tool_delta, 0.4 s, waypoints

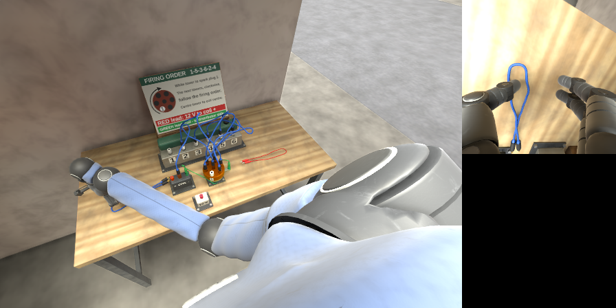R -548 841 465, -12 98 16, -60 -20 77, 69, tips 0 -47 175, 15 45 177, -15 45 176. Base. Head -38 50. Camera 900, 0 77 64, 100 0 0

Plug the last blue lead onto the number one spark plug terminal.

R501495521500500500501t500500500i500500500m500500500 B500500500
